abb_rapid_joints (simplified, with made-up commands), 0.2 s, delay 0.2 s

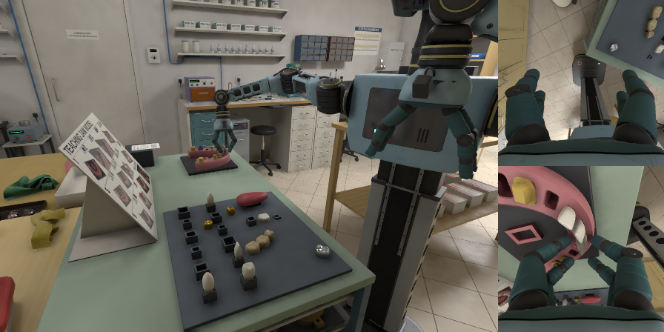R joints 73 121 -91 84 -65 77 -9, 200 -648 67, 13 21 -97, -84 55 1, 26, tips 18 -21 131, 19 21 131, -19 19 131, -19 -18 131. L joints 98 34 -66 106 -74 115 -13, 398 105 280, 0 0 -100, 0 -100 0, 112, tips 19 66 131, 19 -66 131, -19 -66 131, -19 66 131. Torso joints 710. Base. Camera 868 197 418, -64 -67 -37, -72 69 0
T_ROB_R: MoveAbsJ [72.6,121.3,-90.8,84.0,-64.8,77.4,-8.8], v10, fine, tool0;
T_ROB_R: g_MoveTo 26.1;
T_ROB_R: Set_thumb [18.4,-21.2,131.2];
T_ROB_R: Set_index [18.6,21.1,130.9];
T_ROB_R: Set_middle [-18.6,18.6,130.6];
T_ROB_R: Set_ring [-18.6,-18.4,130.6];
T_ROB_L: MoveAbsJ [98.3,33.6,-66.0,105.6,-74.4,115.2,-13.0], v10, fine, tool0;
T_ROB_L: g_MoveTo 111.7;
T_ROB_L: Set_thumb [18.6,66.1,131.0];
T_ROB_L: Set_index [18.6,-66.1,131.0];
T_ROB_L: Set_middle [-18.6,-66.1,131.0];
T_ROB_L: Set_ring [-18.6,66.2,131.0];
Set_torso [709.9];
Set_base [0.0,0.0,0.0];

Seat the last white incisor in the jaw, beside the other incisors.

T_ROB_R: MoveAbsJ [72.9,122.8,-86.5,89.1,-66.3,80.1,-3.5], v150, fine, tool0;
T_ROB_R: g_MoveTo 26.3;
T_ROB_R: Set_thumb [18.4,-21.8,130.8];
T_ROB_R: Set_index [18.6,22.1,130.8];
T_ROB_R: Set_middle [-18.6,21.1,130.8];
T_ROB_R: Set_ring [-18.6,-20.8,130.7];
T_ROB_L: MoveAbsJ [98.1,33.7,-66.1,105.7,-74.5,115.1,-13.0], v10, fine, tool0;
Set_torso [711.0];
Set_base [0.1,0.0,0.0];
